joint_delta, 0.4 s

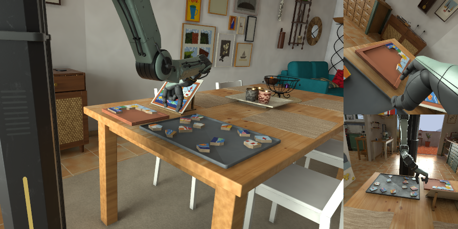R joints -35 24 70 43 -89 -83, 428 426 71, -4 9 -99, -49 87 10, 35, tips 20 19 148, 19 93 150, 8 52 89, -13 48 80. Torso joints 698. Base. Camera -23 -691 371, 36 89 -27, 93 -36 5

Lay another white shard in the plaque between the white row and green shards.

R597548421453390328501t500500500i500501500m500500499r500500500
